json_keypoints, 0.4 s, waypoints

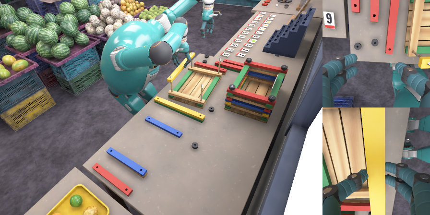R 338 -18 944, 0 1 -100, -100 6 0, 22, tips 0 -20 145, 12 19 146, -12 19 146. L 394 254 1020, 0 0 -100, -15 -99 0, 61, tips 0 40 145, 12 -39 147, -12 -39 147. Base. Camera 745 -940 1585, -39 61 -69, 89 45 -10
{"right": {"points": [338.1, -18.6, 1064.3, 359.4, -18.9, 944.3, 317.3, -16.3, 944.2], "thumb": [0.0, -19.9, 144.8], "index": [11.5, 19.4, 146.1], "middle": [-11.5, 19.3, 146.1]}, "left": {"points": [394.5, 254.1, 1139.5, 388.0, 213.7, 1019.6, 400.1, 294.2, 1019.5], "thumb": [0.0, 39.9, 145.0], "index": [11.5, -38.5, 146.7], "middle": [-11.5, -38.5, 146.7]}, "base": [0.0, 0.0, 0.000]}

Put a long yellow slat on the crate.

{"right": {"points": [340.8, -18.1, 1036.7, 352.5, -17.5, 916.5, 325.5, -15.9, 917.0], "thumb": [0.0, -0.9, 136.8], "index": [11.5, 3.6, 140.1], "middle": [-11.5, 3.3, 140.1]}, "left": {"points": [394.3, 254.3, 1139.8, 387.7, 213.7, 1019.8, 399.9, 294.8, 1019.7], "thumb": [0.0, 40.2, 145.0], "index": [11.5, -39.1, 146.7], "middle": [-11.5, -39.1, 146.7]}}
